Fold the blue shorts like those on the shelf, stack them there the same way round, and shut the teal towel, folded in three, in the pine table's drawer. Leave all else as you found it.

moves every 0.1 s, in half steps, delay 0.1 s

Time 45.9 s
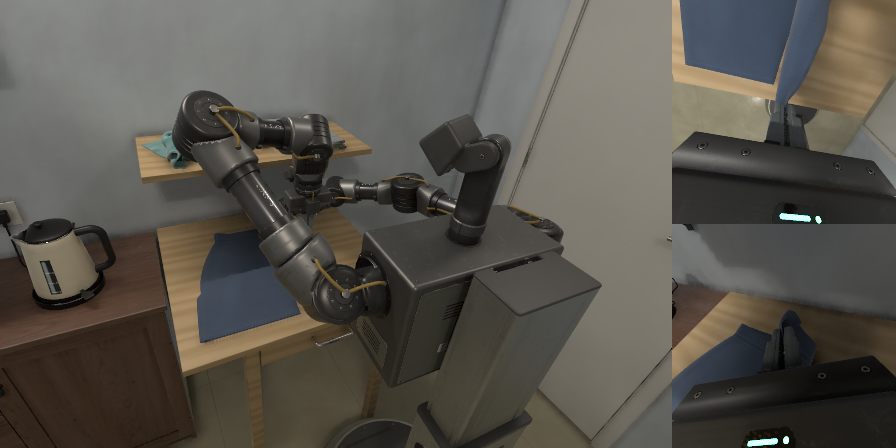C533 R451674539423545545550500587004e567632497 L492642452500600500590500544003e447559410

Re507540498
Re506540495
Re504534495
hold
hold
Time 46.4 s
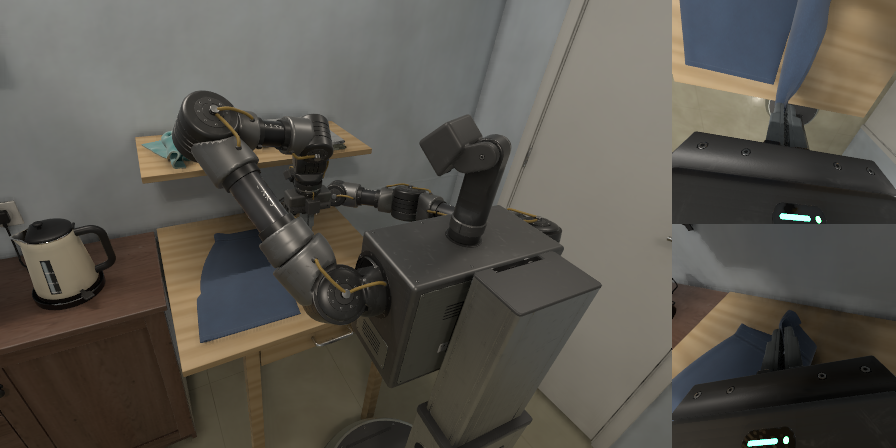C533 R451674539423545545550500587004e568639496 L492642452500600500590500544003e447559410

hold
hold
hold
R505498504 L504500501500502500500 B500500501
B501500504
R507500504 L506500502 B501500506
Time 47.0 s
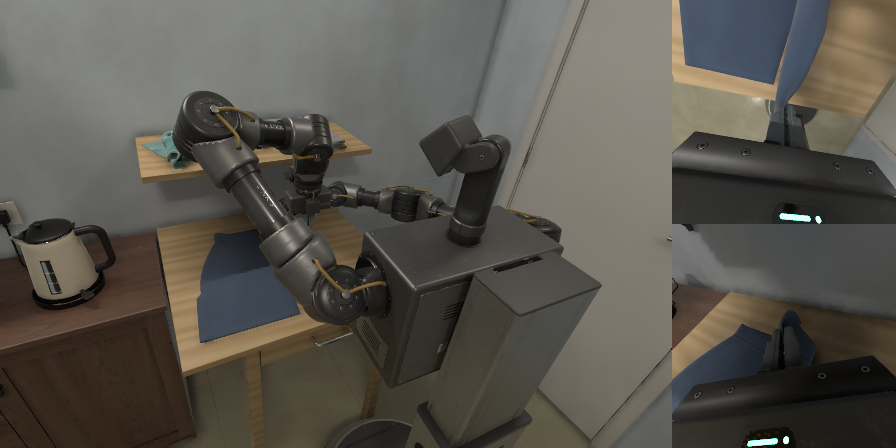C533 R451674540422544545550500587004e568639497 L492643452500600500590500544003e447559410

R508500502499502502500 L504498501 B501500509
R515500507 L506498500500502500500 B502500511
R520498508500504500500 L510498501500504500500 B503500513
R526500512500504500500 L515500507 B503500515
R531502516500504500500 L516500509500506500500 B503500517
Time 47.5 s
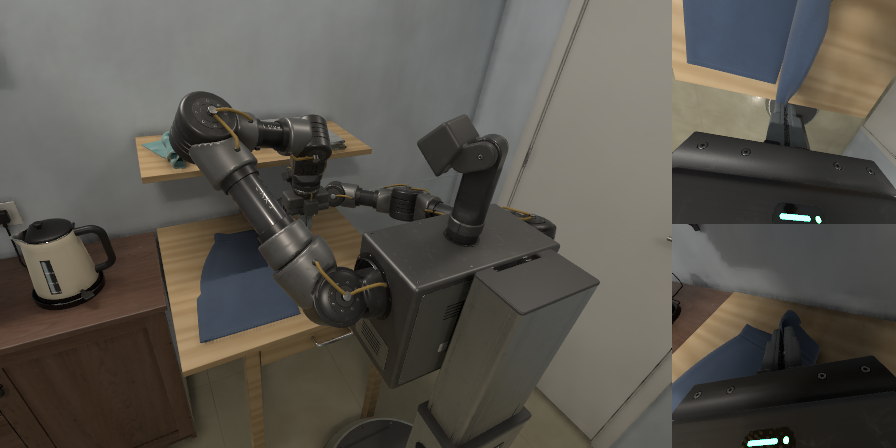C533 R448674537421544543548500588004e567640500 L490643450500600500589500546003e447559407

R536500519500506500500 L520498510500506500500 B503500519
R542500521500506500500 L522498511500508500500 B503500519
R545500522500508500500 L523500513498508499500 B503500521
R552500529502508501500 L525500514500508500500 B504500522
R551500531502508501500 L526500517500508500500 B504500524
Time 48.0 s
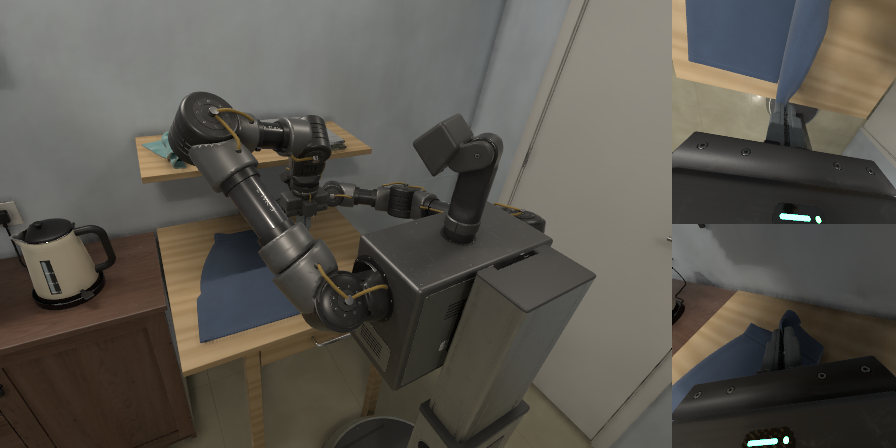C533 R446674535421544542547500588004e566642507 L489642449500600500588501547003e448558404

R555500532500508500500 L526500517500508500500 B505500524
R555500532500510500500 L528500519500510500500 B505500525
R560498535500510500500 L530498520500510500500 B505500525
R560500535500510500500 L531498522501510498500 B504500525
R563498539500510500500 L531498520501510498500e524492524 B504500525
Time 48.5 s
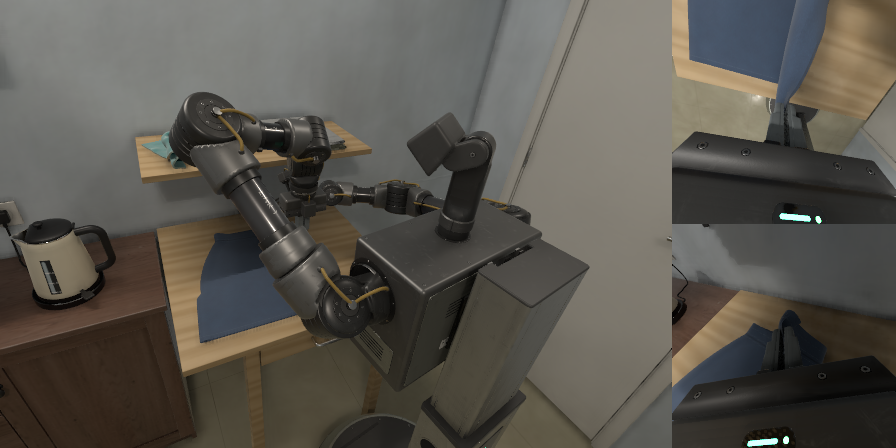C533 R445674534420544541546500589004e565644516 L489642448500600500588500548003e450557401

R564500537500510500500e553514525 L531500520500512500500 B504500525
R562500536500510500500 L530500520500512500500 B504500524
R562502538500512500500 L529500522500510500500 B504500523
R559500539502512501500 L529498522500510500500 B504500522
R558500537500510500500 L529498522500510500500 B504500521
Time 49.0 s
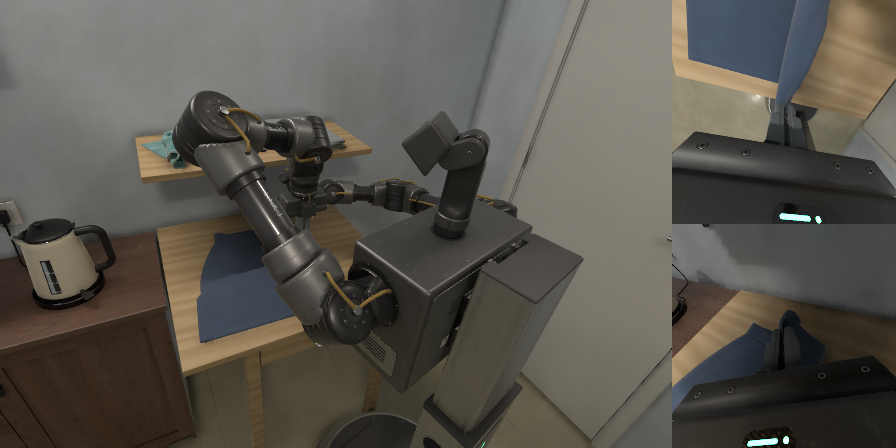C533 R445674534421544542547500589004e565646524 L489642448500600500588500547003e453556399

R556500534500508500500 L528500519500510500500 B504500520
R553498531500508500500 L526500518500508500500 B503500518
R549500530500508500500 L524500518500508500500 B503500516
R546498529500508500500 L522498517500508500500 B503500514
R542500528500508500500 L521498515500508500500 B502500513
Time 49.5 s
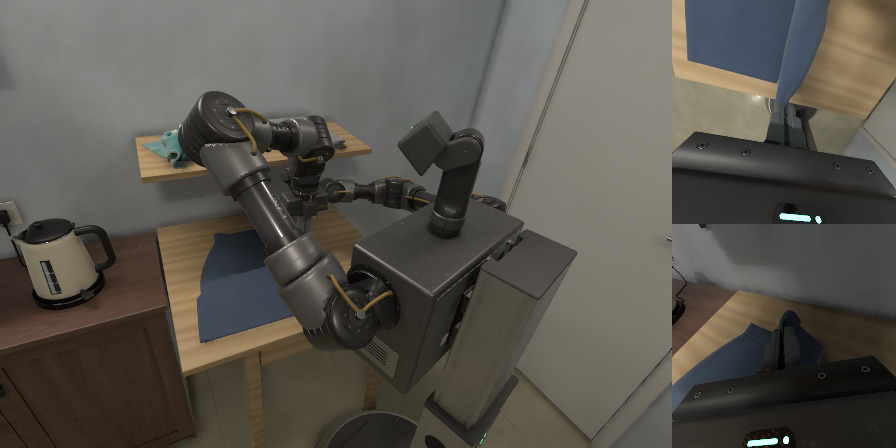C533 R447674536421544542547500588004e565647530 L490643449500600500589500546003e456556399

R535500523500506500500 L517498514500506500500 B501500511
R531500520502506501500 L515500511500506500500 B501500508
R528498519 L512498510 B502500505
R522500515500504500500 L510500509500504500500 B501500503
R517500514 L508498509
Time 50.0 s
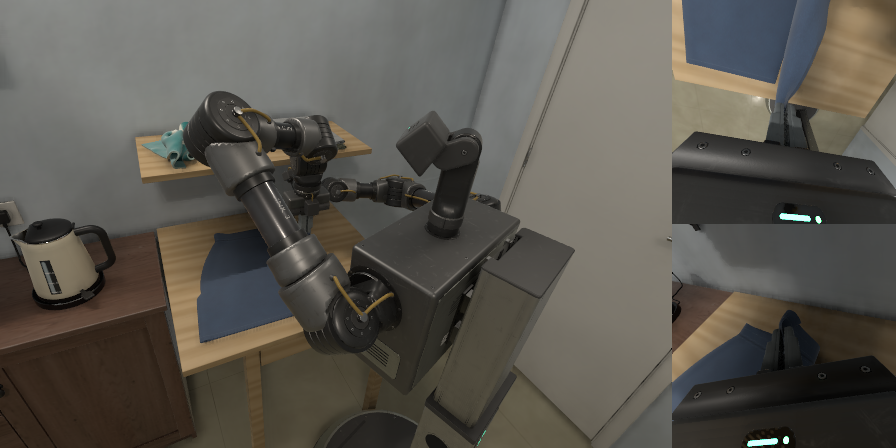C533 R450674538422544544549500587004e567647533 L491642451499600500589500545003e458556400

R512500510500502500500 L507500504500502500500
R509498505502502501500 L506498502500502500500
R507500504
R503500503
hold
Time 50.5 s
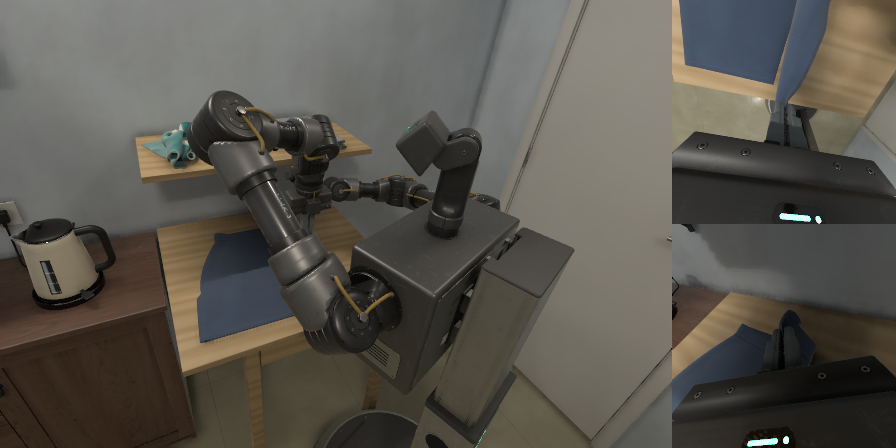C533 R452674540422544545550500587004e569647534 L492642452500600500590500544003e458556400

R500498500500500500500
hold
hold
hold
R500500500 L500500500
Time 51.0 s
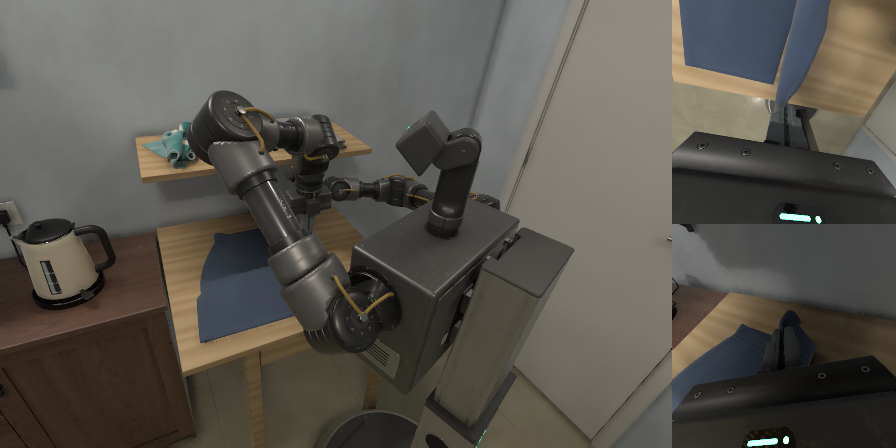C533 R452674540422544545550500587004e569647534 L492642452499600500590500544003e458556401

hold
hold
hold
hold
hold
R491500495 L488498492
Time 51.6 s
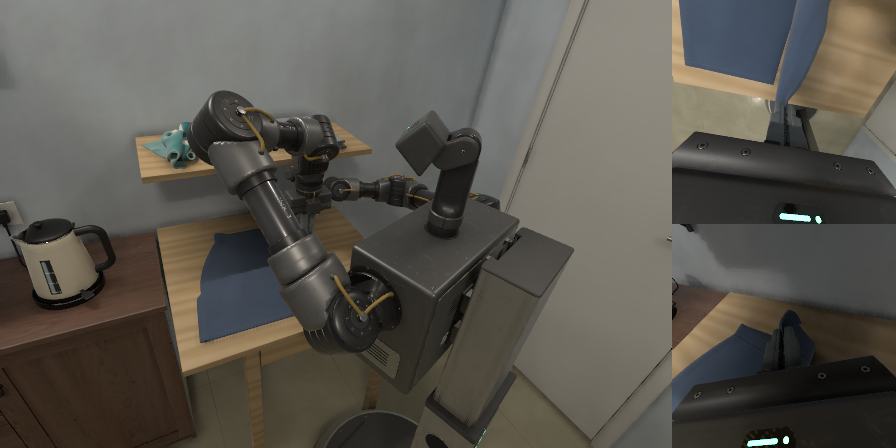C533 R452674540422544545550500587004e569647534 L492643452500600500590500544003e458556401

R480502492 L472498483
R467502486501500498500 L451502474
R460502481499502497500 L437506468
R458504481 L425510464
R456506480499502497500 L421512463
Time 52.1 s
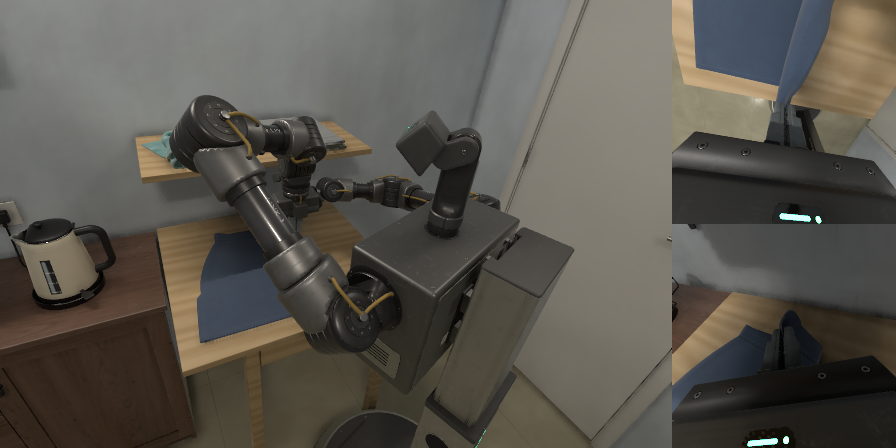C533 R445675536423546545551500586004e561647530 L481644446500600500590500544003e451558392

R454508479499502497500 L418518462
R450510478499502497500 L416524461e455520444
R452514479499502497500 L414532459e456522447
R453514477499502497500 L416536459e459526450
R456514480499502497500 L420542461e459532456
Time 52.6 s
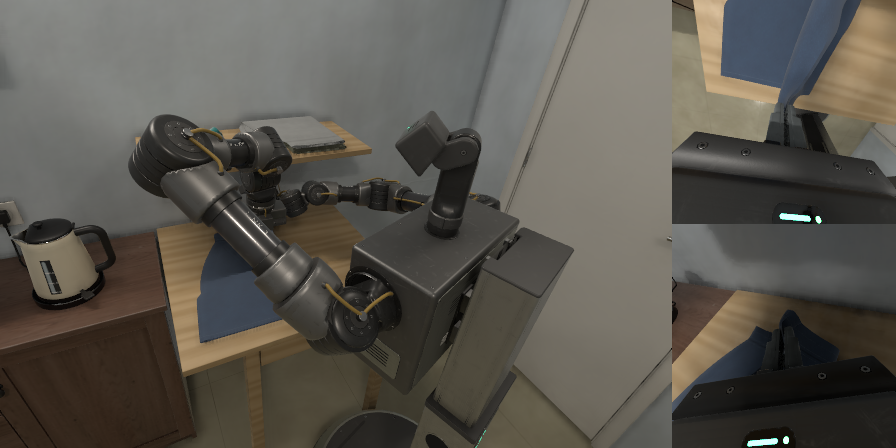C533 R434678531425548546552500585004e549647523 L461650436500600500590500544003e440563379

R458518481499502497500 L423546464e461536458
R459520483499502497500 L427550465e463538463
R462524482499502497500 L430556468e464540466
R464526482499502496500 L436560470
R467526484499502497500 L442564471
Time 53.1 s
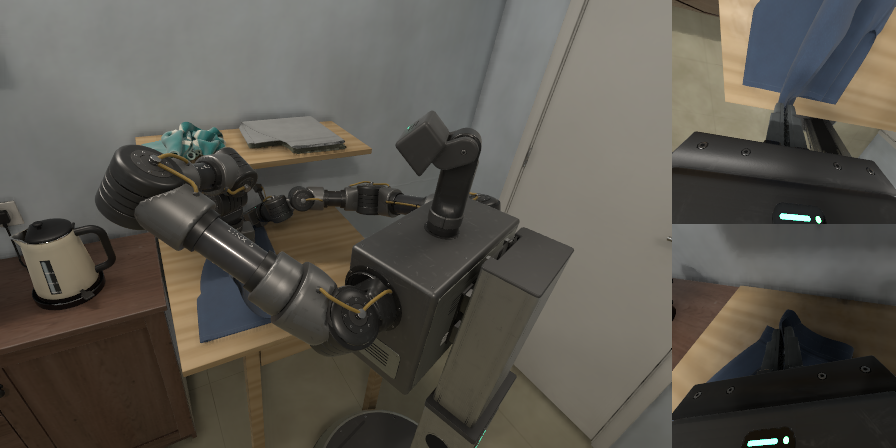C533 R424683526427551546554500584004e539647514 L444663427500600500590500544003e432573370

R471528487499504497500 L447566475
R474528488499504497500 L451570476
R476530488499502497500 L458572479
R480530492497502497500 L464576481
R483530493 L471574485
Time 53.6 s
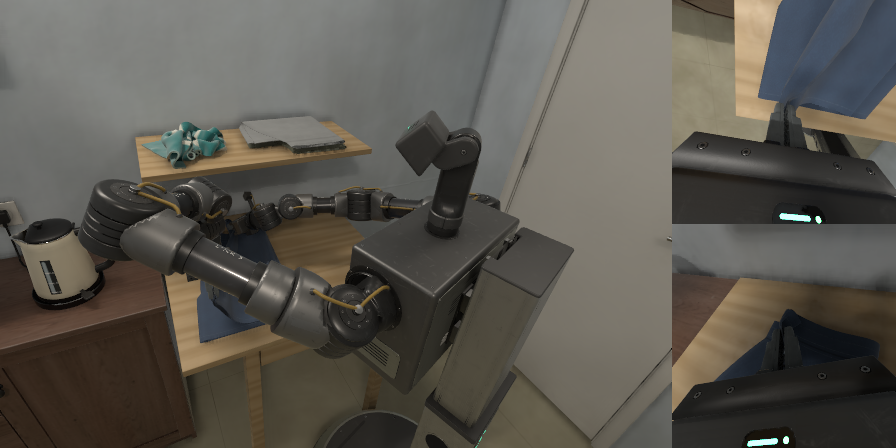C533 R418690523430553547556500583004e532648506 L433680422500600500590500544003e425585366

R487528494499502497500 L476572488e480560498
R493528496499502497500 L483568493e481560500
R495526496499502497500 L489564495e485552502
R496524499499502497500 L493558496
R498522499 L499550497
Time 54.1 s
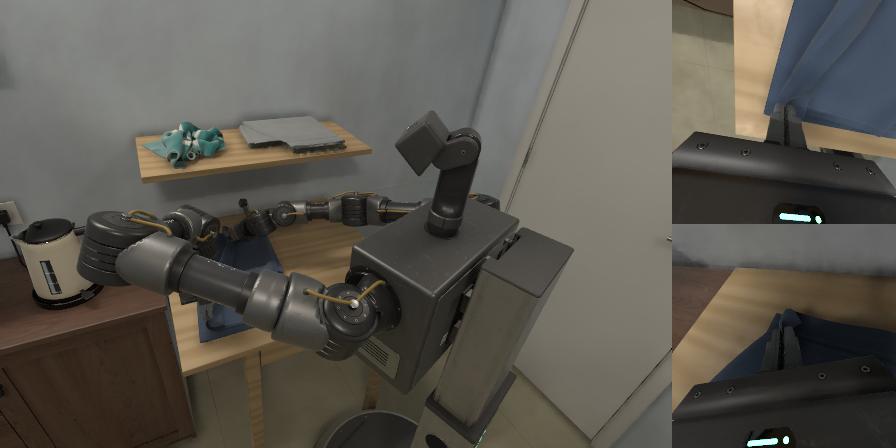C533 R416697522431556547557500582004e528650500 L429696419500600500590500544003e421597366

R500514500 L500532500
L501514503
hold
hold
hold
